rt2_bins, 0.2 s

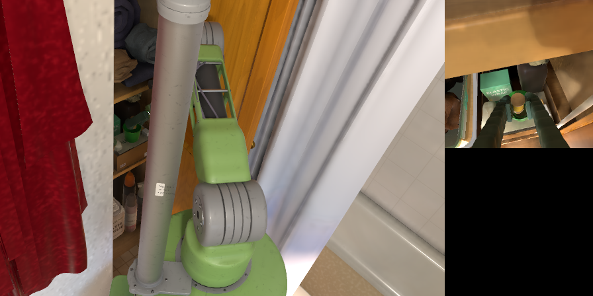R 791 259 765, 47 40 -79, 65 -76 1, 24. Camera -445 142 1930, 70 -13 -70, 0 -98 18

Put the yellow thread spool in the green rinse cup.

0 135 134 122 122 115 145 223
